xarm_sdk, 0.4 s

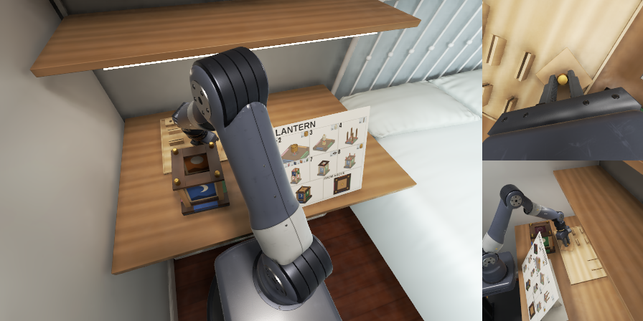R 560 106 40, 23 -24 -94, -73 -68 0, 24. Base. Camera 12 133 655, 58 -17 -80, -28 -96 0
arm.set_servo_cartesian([559.8, 105.6, 40.5, -179.7, -19.8, -47.2])
arm.set_gripper_position(184)
base.move(0.0, 0.0, 0.0)

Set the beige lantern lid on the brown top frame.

arm.set_servo_cartesian([559.3, 105.6, 48.6, -179.6, -19.8, -47.2])
arm.set_gripper_position(0)
base.move(0.0, -0.1, 0.0)
